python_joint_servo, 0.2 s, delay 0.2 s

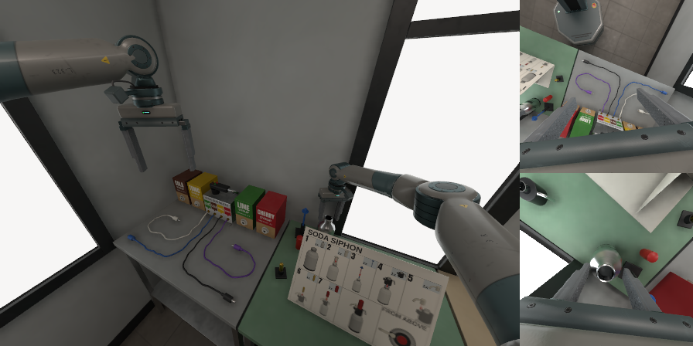R joints 87 34 -103 55 -84 76 -159, 765 -369 171, 0 0 -100, 0 100 0, 70. L joints 127 38 -105 90 -61 98 -129, 601 238 552, 0 0 -100, 0 100 0, 128. Torso joints 825. Base. Camera 148 -5 776, 87 -4 -49, -5 -100 0
right.servo_j([1.514, 0.594, -1.802, 0.960, -1.459, 1.329, -2.782])
right.gripper.move(0.070)
left.servo_j([2.213, 0.656, -1.830, 1.571, -1.072, 1.718, -2.254])
left.gripper.move(0.128)
torso.move(0.825)
base.move(0.000, 0.000, 0.000)

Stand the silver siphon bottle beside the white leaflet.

right.servo_j([1.507, 0.592, -1.802, 0.957, -1.461, 1.321, -2.783])
